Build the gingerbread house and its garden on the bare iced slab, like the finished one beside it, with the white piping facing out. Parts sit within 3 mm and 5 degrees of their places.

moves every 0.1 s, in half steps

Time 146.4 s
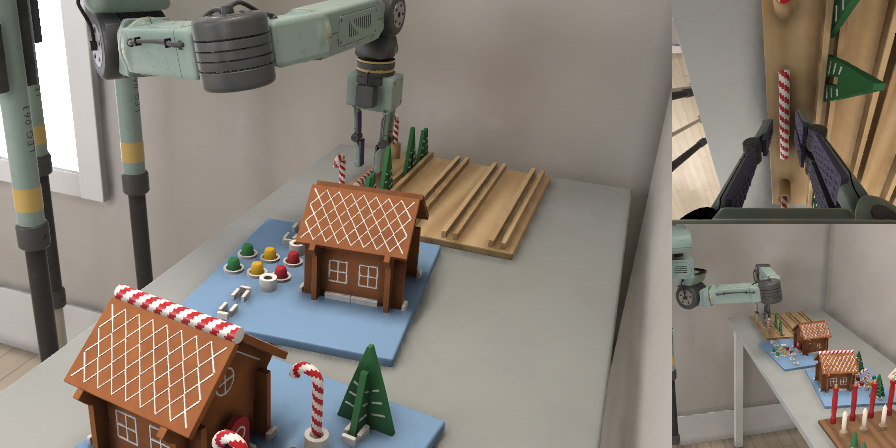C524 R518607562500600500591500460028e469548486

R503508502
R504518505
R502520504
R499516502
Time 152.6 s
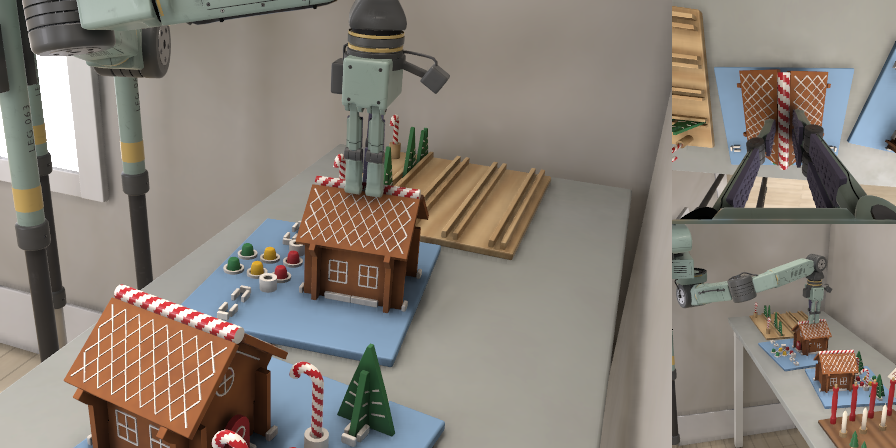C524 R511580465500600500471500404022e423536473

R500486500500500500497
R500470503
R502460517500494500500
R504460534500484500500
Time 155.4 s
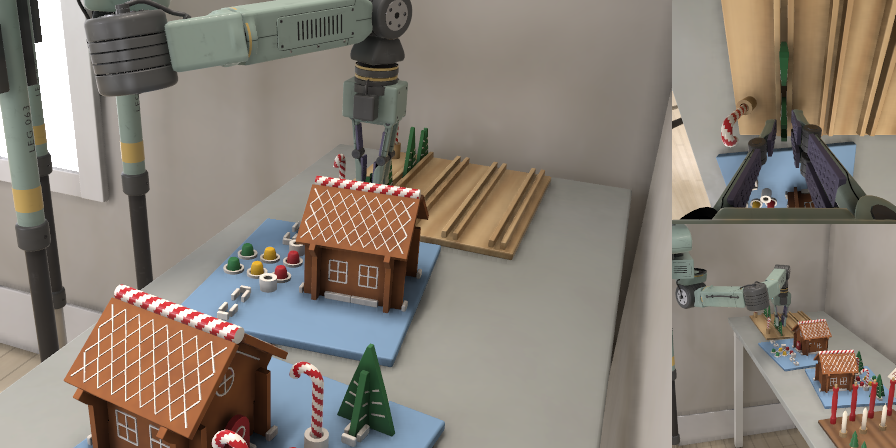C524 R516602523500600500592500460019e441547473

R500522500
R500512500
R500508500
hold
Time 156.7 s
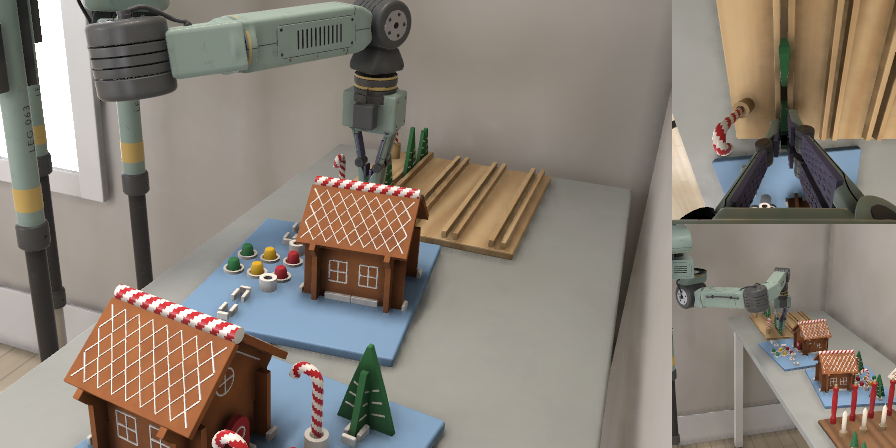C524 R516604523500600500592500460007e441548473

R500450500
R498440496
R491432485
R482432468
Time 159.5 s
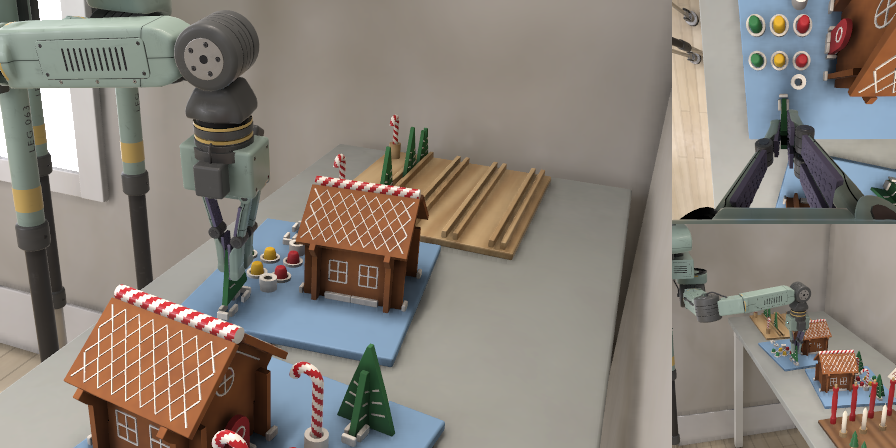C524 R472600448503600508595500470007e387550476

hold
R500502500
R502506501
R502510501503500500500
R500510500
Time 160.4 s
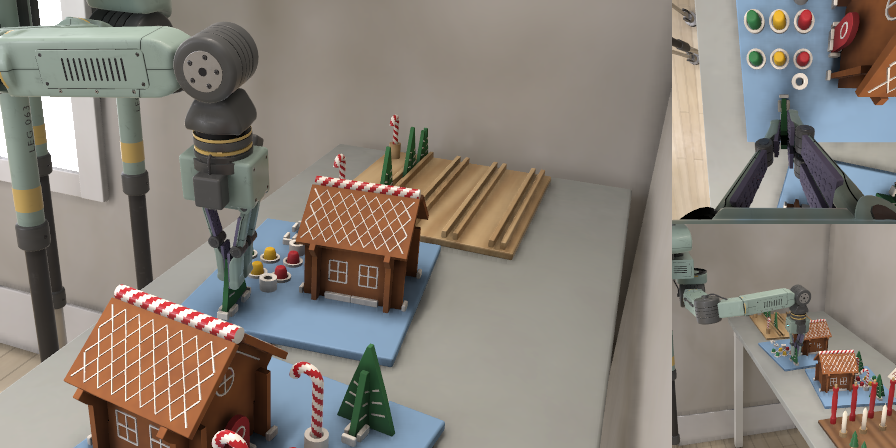C524 R472603448503600509595500470007e387551476

R502506501494500501500
R502506504489500504500
R502506507486500505500
hold
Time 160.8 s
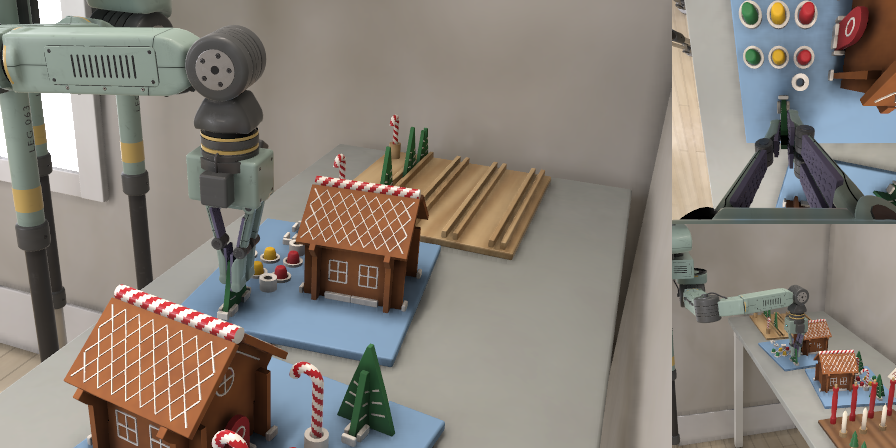C524 R473605449501600501596500470007e386550476

hold
R500500500500500500500
hold
R500500500500500500508
hold
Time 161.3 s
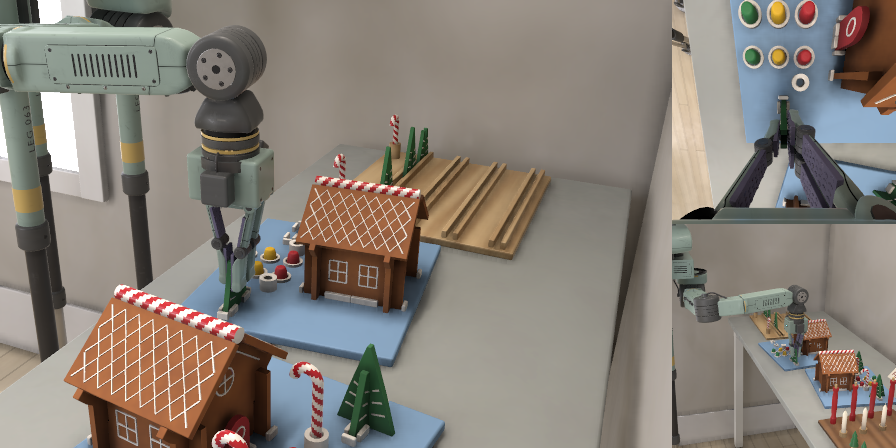C524 R473605449501600501596500470011e386550476

hold
hold
hold
hold
R500484500
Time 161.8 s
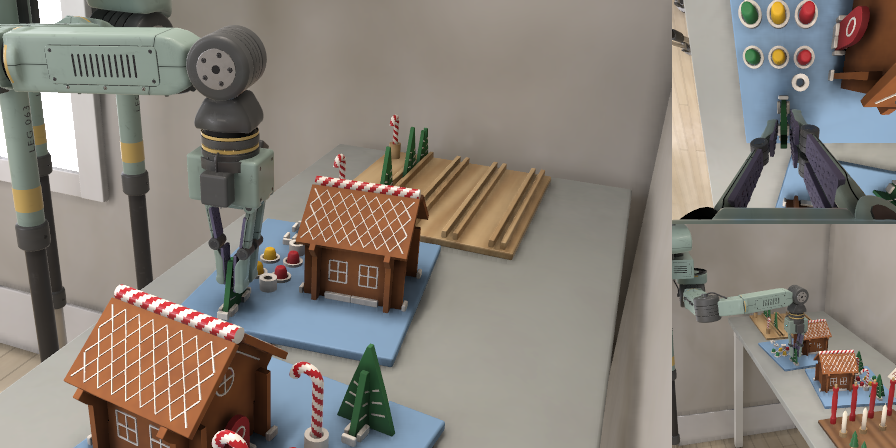C524 R473604449501600501595500470015e386550476

R500466500500500500505
R500448500
R502438507
R512432527
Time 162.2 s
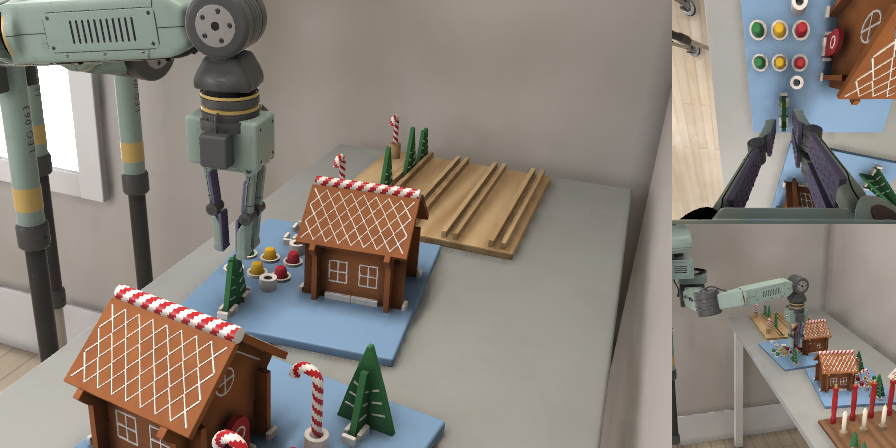C524 R473594449501600501596499470020e387545476

R526438551
R538454572
R544472587500502500500
R547488592
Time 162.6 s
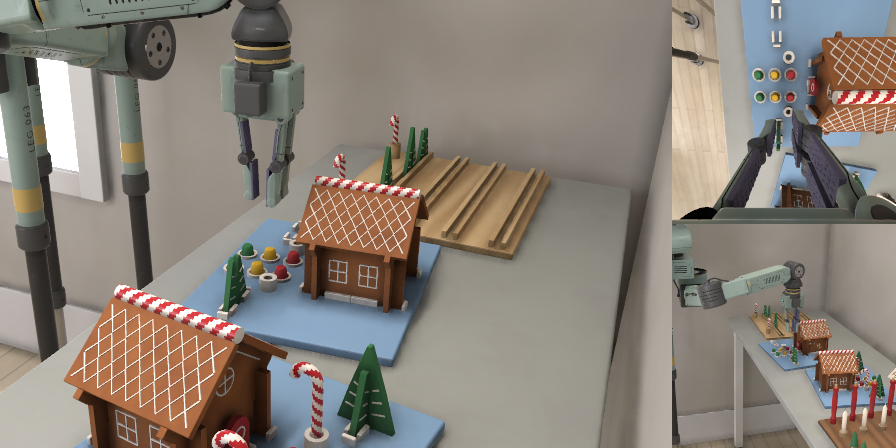C524 R482583467501600500595499469020e392538476

R549494596500502500500
R549498596502504501500
R548500595
R549502596
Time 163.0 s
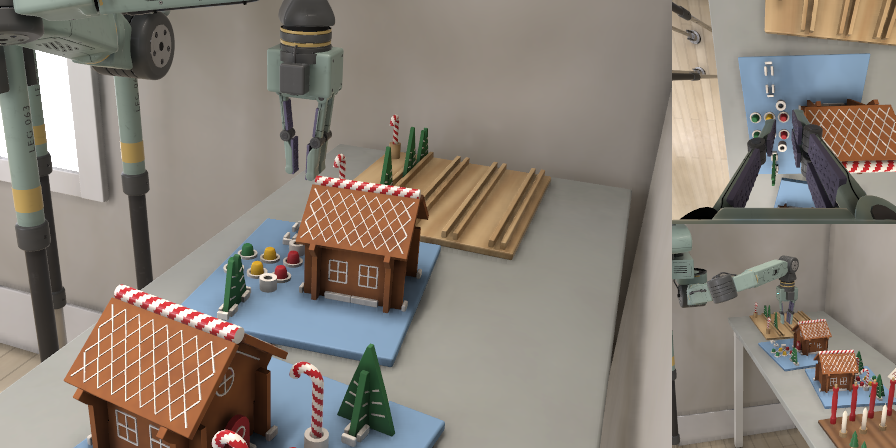C524 R493583488500600500595500468020e402534475

R549502594501502498500
R548500598500504500500
R548500595
R549500594501502498500
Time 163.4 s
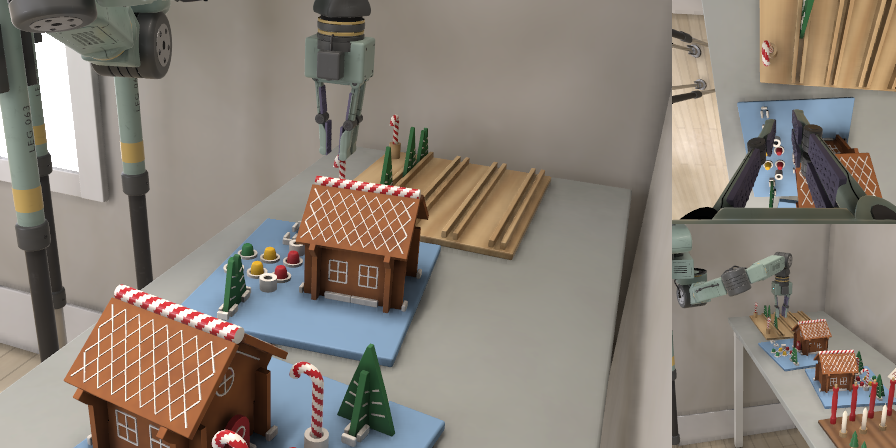C524 R504583509500600500594500466020e418529475

R549500594501502498500e586508503
R548500595e594512507
R548502595501502498500
R549500596501504498500
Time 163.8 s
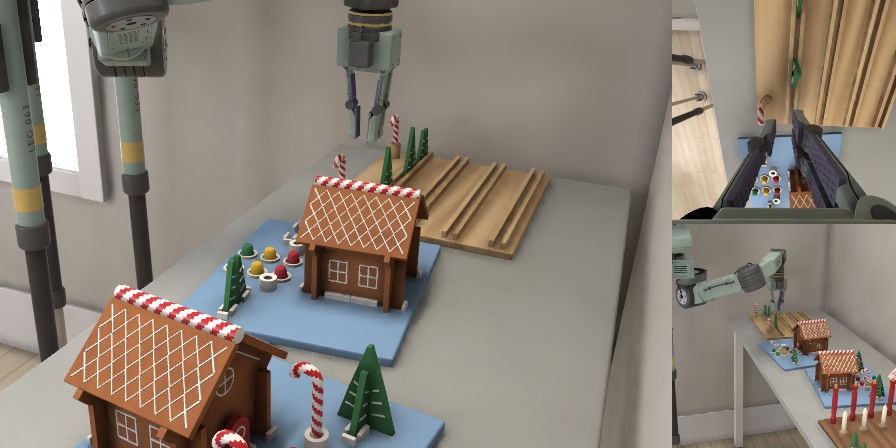C524 R514583530500600500593500464020e438528478

R549500596e601512530
R549500596500502500500e603520534
R549502596500502500500
R548500595500502500500
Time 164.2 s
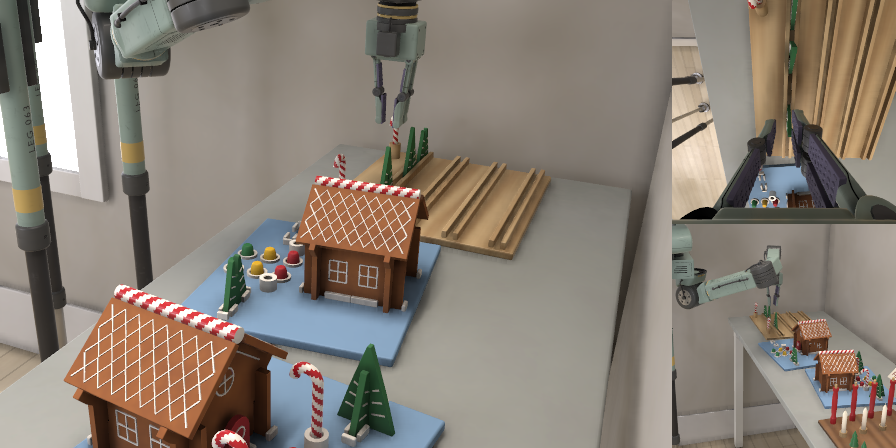C524 R525583552500600499593500462020e460529486

R546500594501502498500
R549500596501502498500
R549502594501502498500
R548508595501502498500
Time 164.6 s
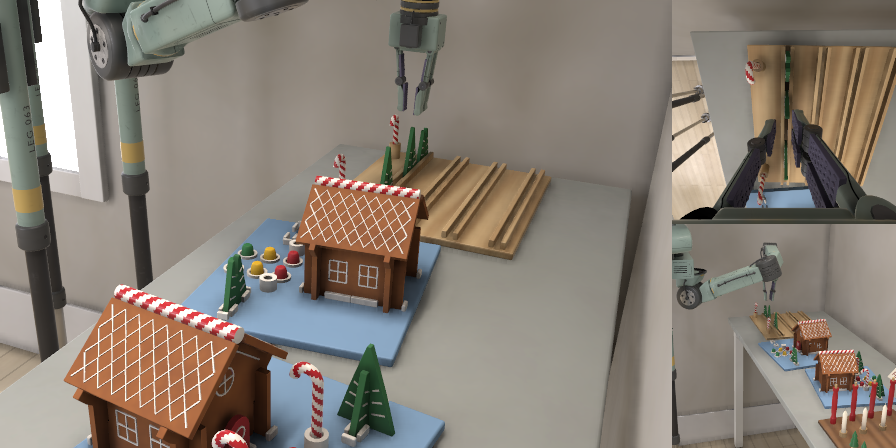C524 R536584573500600500592500461020e478527501

R546516591
R536530571
R526540551501502498500
R514536524
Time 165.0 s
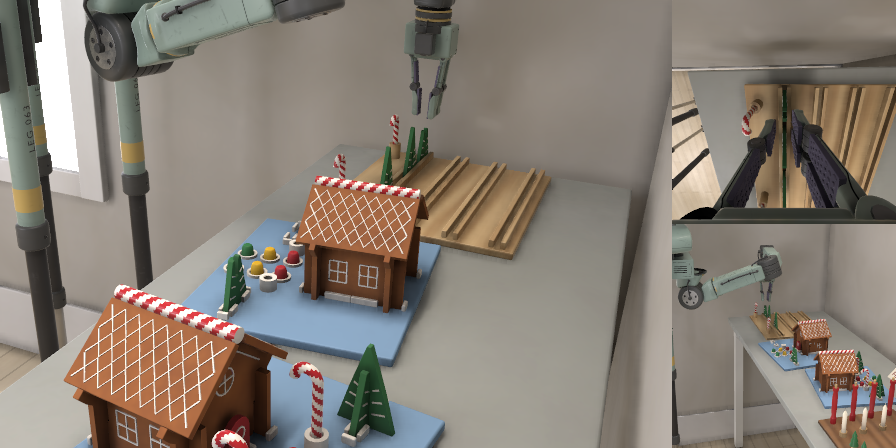C524 R543590587500600500592500460020e489530514

R504526508
R500518500
R501510498
hold
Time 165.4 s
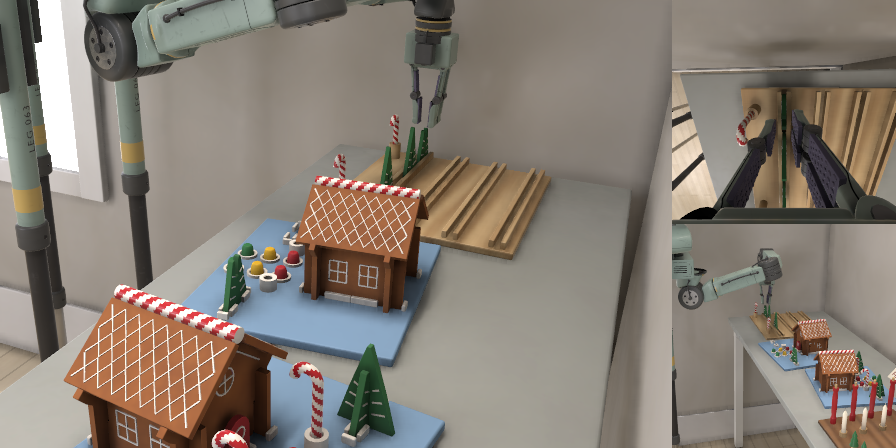C524 R544594588500600500592500460020e491532514

hold
hold
R500512500
R500526500
R500538500
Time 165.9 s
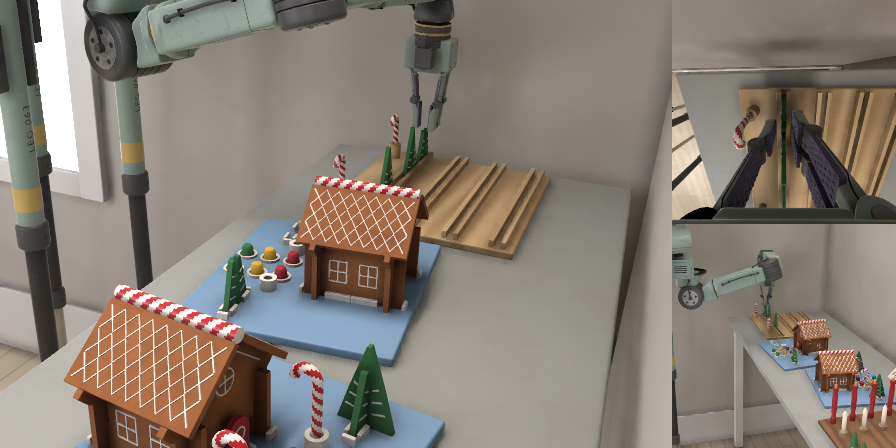C524 R544596587500600500592500460020e491533514

R500540500
R501532498498500499500
R500520500
R500514500500500500500
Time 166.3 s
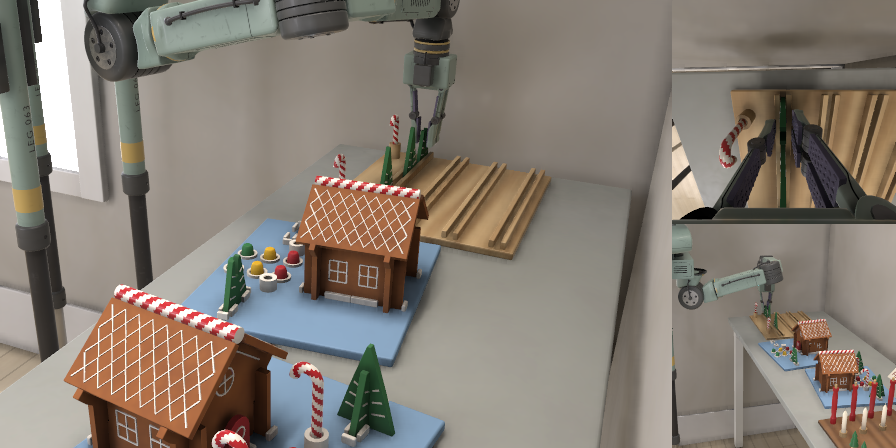C524 R544603587501600500592499460020e492536514

R500508500
hold
hold
R500500500500500500488
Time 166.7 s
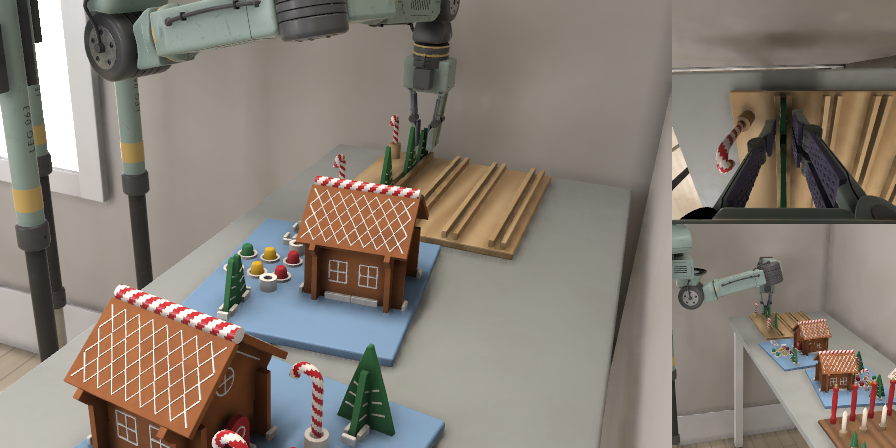C524 R544605587500600500592499460020e492537514

hold
hold
hold
hold
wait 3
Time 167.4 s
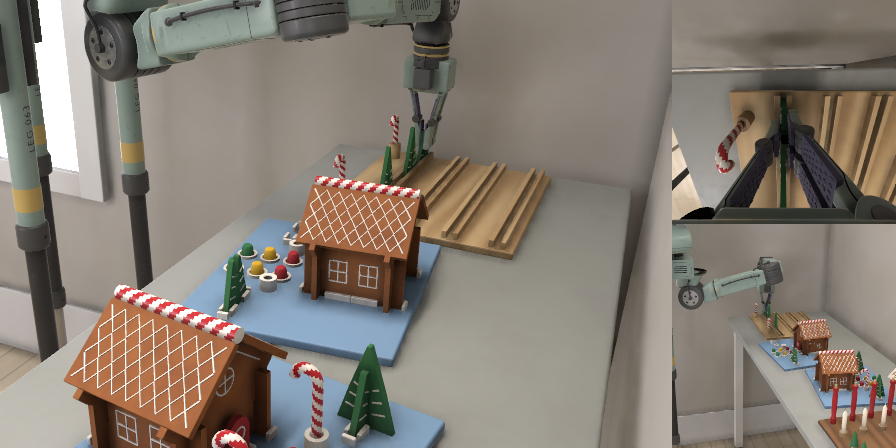C524 R544605587500600500592500460007e492537514

R500484500
R500464500
R500446500
R497434498
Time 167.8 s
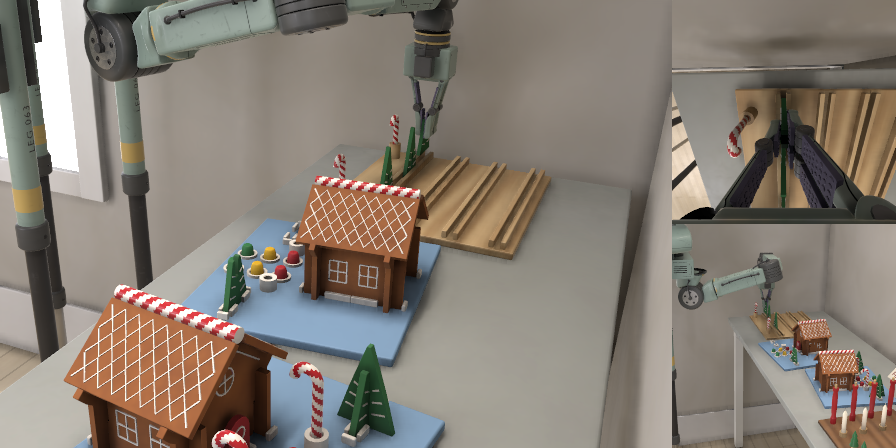C524 R544598587501600500592499460007e491534514

R491420485
R482414471e477482477
R468428450502498501500e467500454
R455448427503496500500e449500435
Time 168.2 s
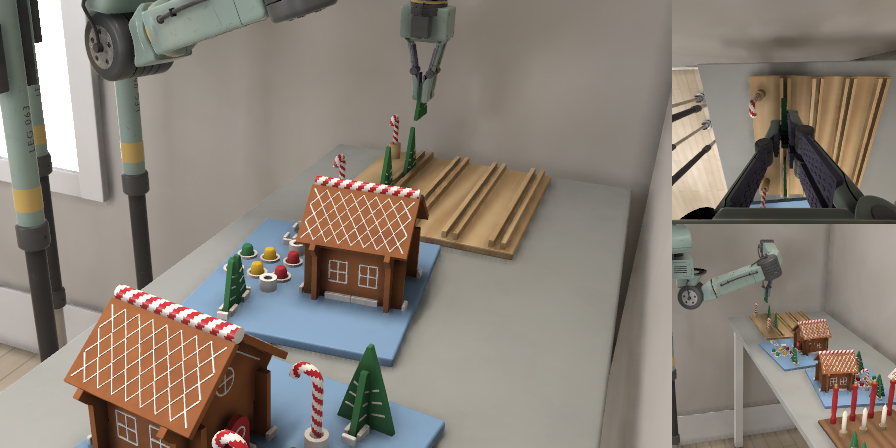C524 R540580581501600500592499460007e485529509

R448470414e435500424
R443486410502496501500
R443500407502496501500
R442508405502496501500
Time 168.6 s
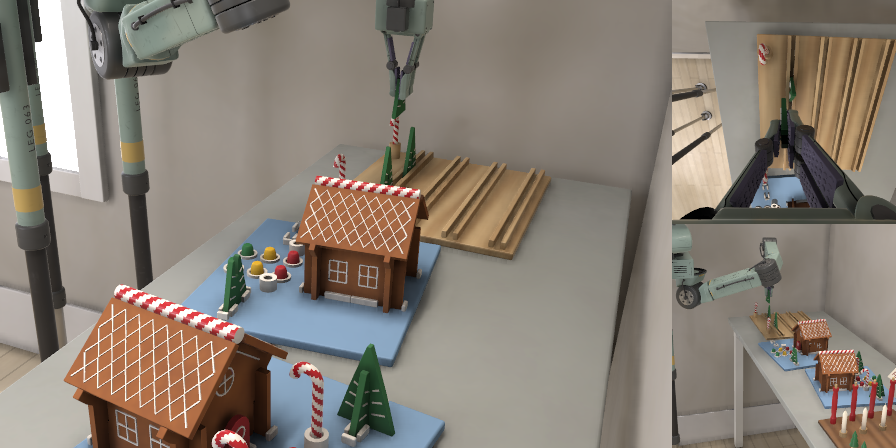C524 R529576564502600502593499463007e469530492

R444510409502496501500e408508439
R443510407502498501500
R441510409502498501500
R441510409503496500500
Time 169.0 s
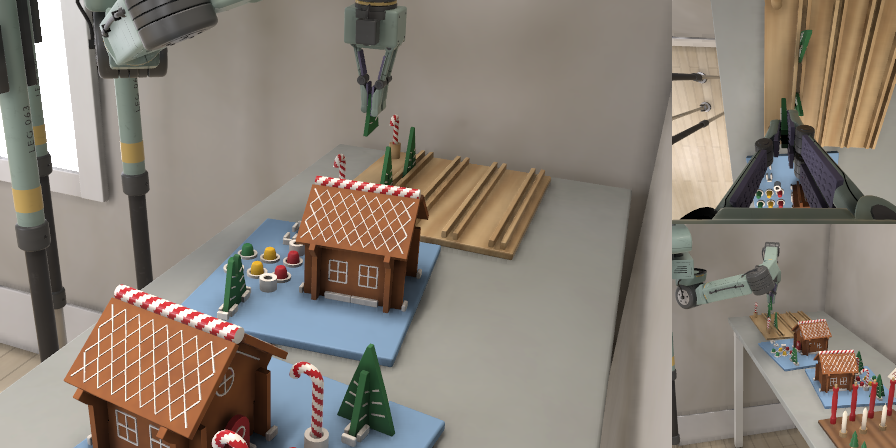C524 R515578541502600504594499465007e448534479

R441510406503496500500
R443510407502496501500
R445514411502496501500e401518481
R445520411502496501500e391500491
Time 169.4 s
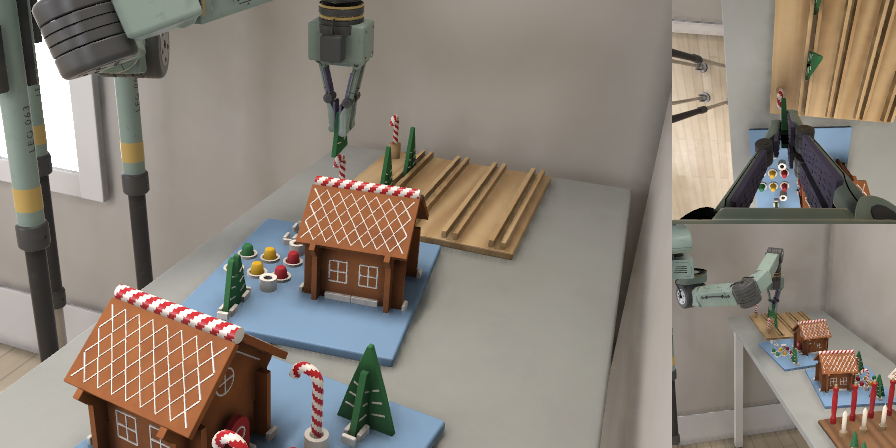C524 R503580524503600506595499468007e425541472

R445530411e390498498
R448540417502498501500e409522500
R457554431502498501500e427540499
R468566450500498500500e447546500
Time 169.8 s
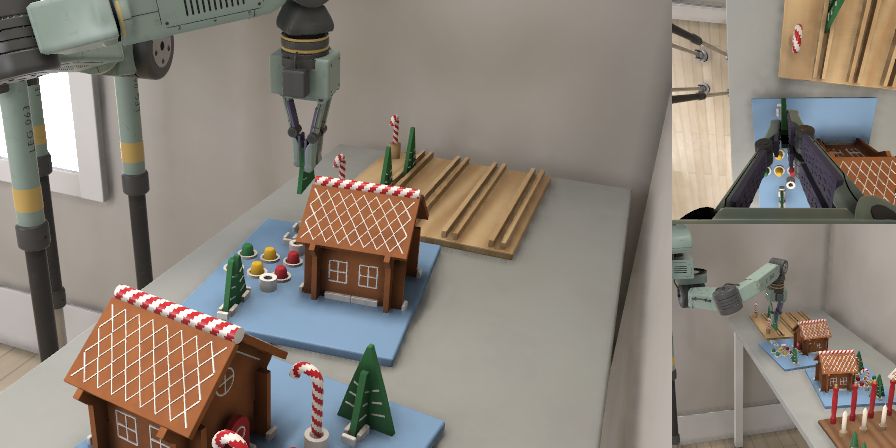C524 R491589503502600508595500470007e404546472

R484556472
R495540491
R500526497
R500516500500500500500
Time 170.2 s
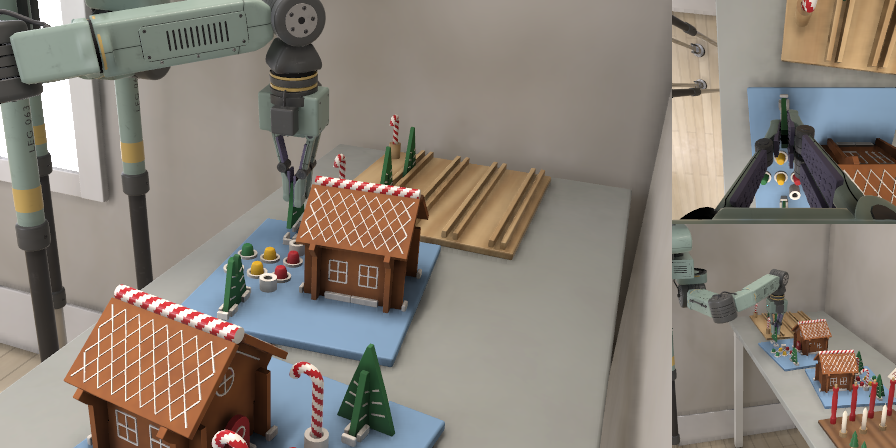C524 R488599500502600508595500470007e400551472

R500508500
hold
hold
R500500500
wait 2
R500502500
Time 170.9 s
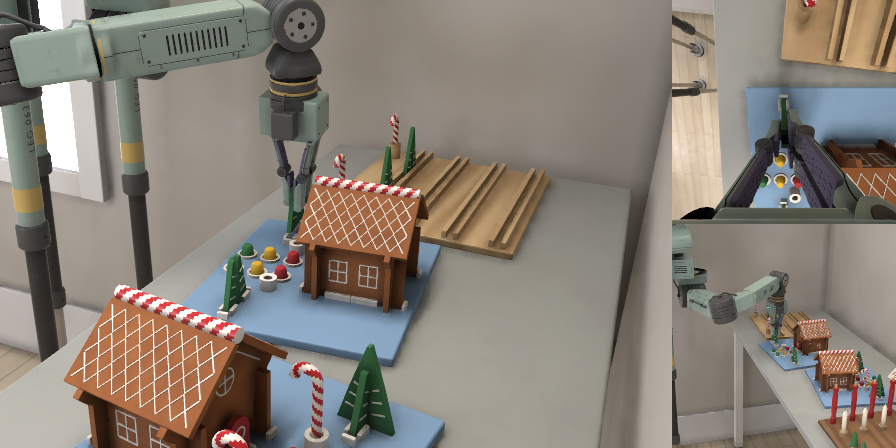C524 R488600500503600508595500470007e400552472

R500506500498500499500
R498510499
R498510499
R501508498
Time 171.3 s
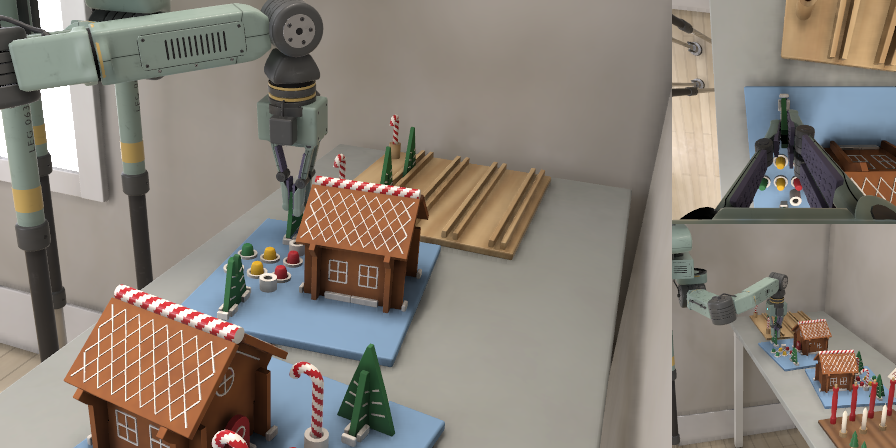C524 R488602499503600507595499470007e400553472

R500506497
R500506497
R500506500
R500506503494500501500
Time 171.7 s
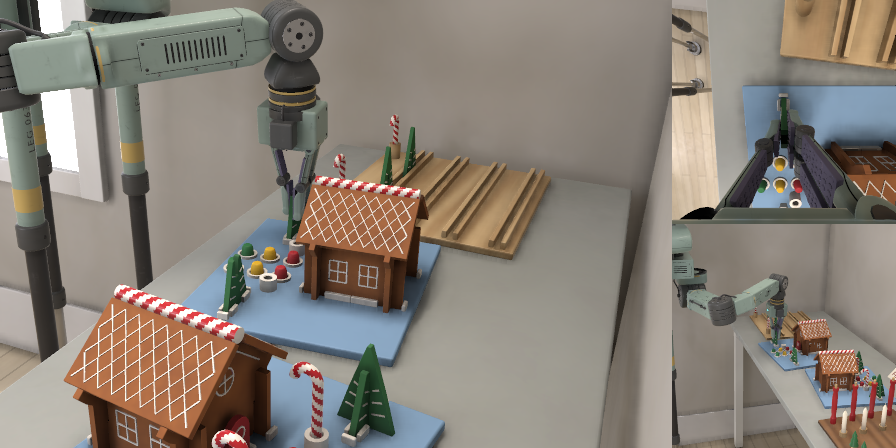C524 R488604499503600507595499470007e399554472

R501506506488500503500
R501506506488500503500
R502504504493500502500
R502500501
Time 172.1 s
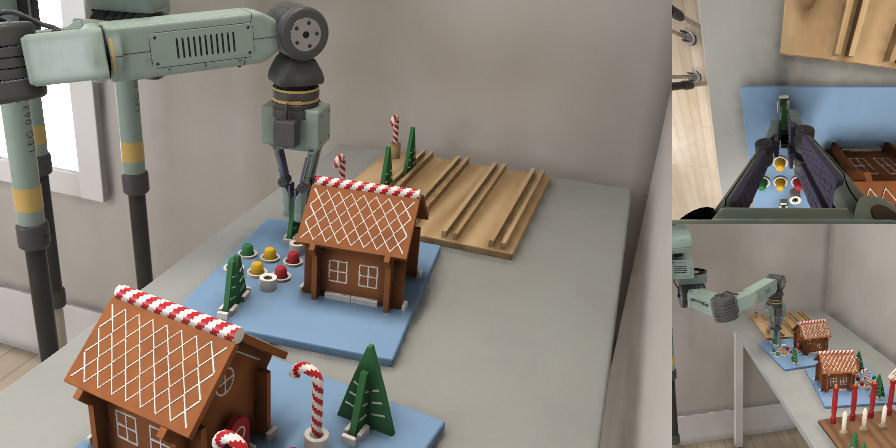C524 R488605500501600500596499470007e402551471

hold
hold
R500500500500500500508
hold
hold
